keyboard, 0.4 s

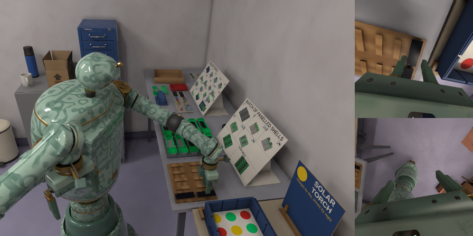R -246 578 502, 2 100 0, -64 1 -77, 110. L 175 835 830, 0 100 0, 21 0 -98, 40. Base. Camera 895, 3 51 86, 100 -6 0

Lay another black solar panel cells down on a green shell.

L> d1 f4
